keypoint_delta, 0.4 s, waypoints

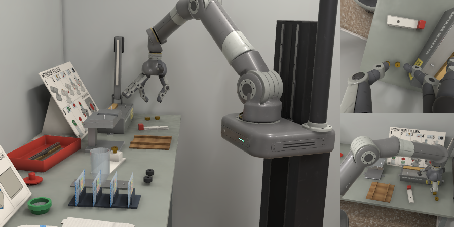R -75 376 1989, -6 100 -2, -95 -6 -31, 38, tips 0 -34 176, 30 124 157, 0 27 178, -30 125 157. Base. Camera 493, 0 22 98, 100 -2 0

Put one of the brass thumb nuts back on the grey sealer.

R512526536479498520537501469t500501500i500500500m500499500r500500500 B500500500
